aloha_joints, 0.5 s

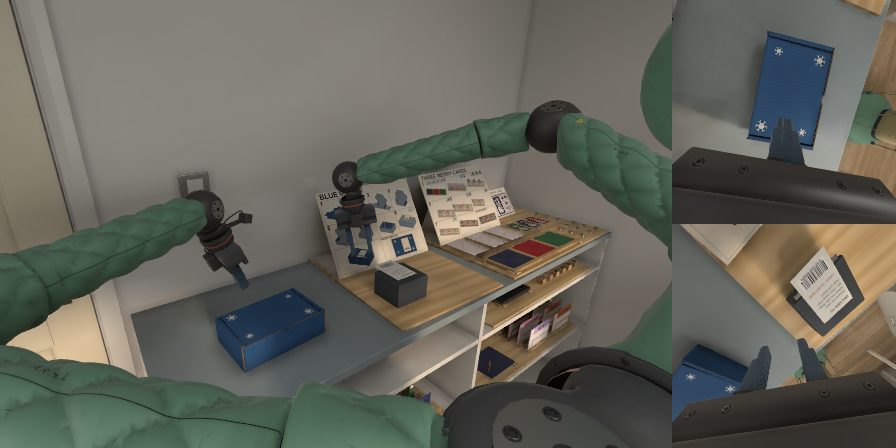R joints 111 21 -118 84 115 -84 76, 844 -52 179, -15 -14 -98, -35 -92 18, 38. L joints 95 59 -94 104 103 -72 -33, 792 297 177, 9 -33 -94, -97 -24 0, 0. Torso joints 659. Base. Camera 5 413 604, 85 -39 -34, -42 -91 -1
[1.653, 1.028, -1.635, 1.807, 1.790, -1.264, -0.580, 0.00, 1.938, 0.360, -2.067, 1.472, 2.002, -1.458, 1.330, 0.35, 0.659, 0.000, 0.000, 0.000]

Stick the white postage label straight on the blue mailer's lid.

[1.654, 1.029, -1.635, 1.810, 1.790, -1.264, -0.579, 0.00, 1.897, 0.294, -2.165, 1.170, 2.208, -1.700, 1.696, 0.32, 0.659, 0.000, 0.000, 0.000]
